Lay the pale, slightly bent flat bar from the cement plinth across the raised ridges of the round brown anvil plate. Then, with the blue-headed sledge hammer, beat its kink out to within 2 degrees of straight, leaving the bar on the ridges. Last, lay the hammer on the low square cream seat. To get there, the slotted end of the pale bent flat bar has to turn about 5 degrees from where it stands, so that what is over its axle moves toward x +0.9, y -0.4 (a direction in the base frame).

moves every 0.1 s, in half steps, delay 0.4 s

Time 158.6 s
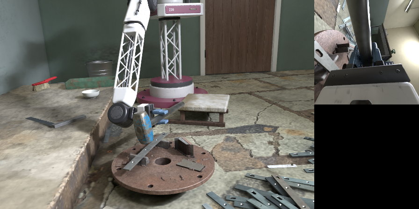C514 R507577496593496463500400509027e488454605

R500494500492500506500
hold
R498494499490500505500
R498492499490500505500
hold
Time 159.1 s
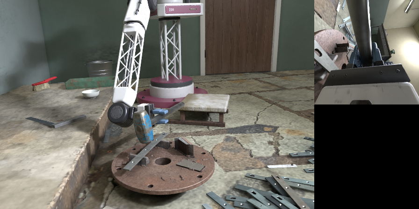C514 R507577496593497463500401510027e488454605

hold
R482438481472498505500
R472406471460498503500
R503490500493500505500
R559632560546500505500
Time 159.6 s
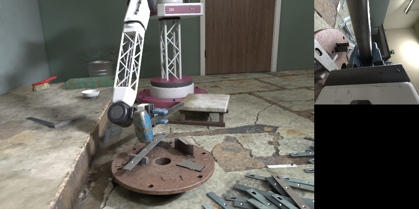C514 R507577496593497463501401512027e488454605

R578686587564502503500
R526568531526502501500
R474454475483500501500
R463418463474498496500
R476434476480498496500
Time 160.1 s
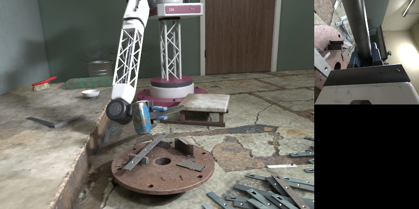C514 R507573495593496464503402517025e489454605

R488462490
R494480492492500503500
hold
hold
R497482495489500504500
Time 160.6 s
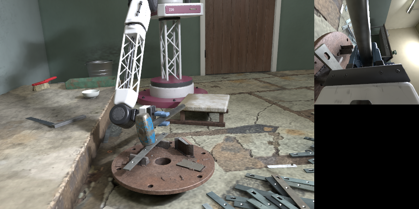C514 R509579498593498463501401510027e489454606

R479436479469500502500
R468406467458500503500
R503494500495500506500
R559630557546500505500
R580688588565502501500
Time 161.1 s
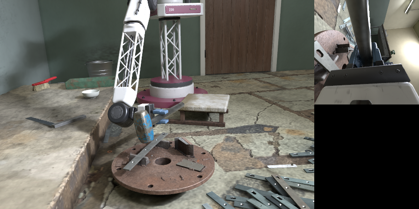C514 R508577497593496463501401511027e488454605

R526570531526500501500
R474452475483500501500
R462416462473498498500
R474436478479498497500
R488462490
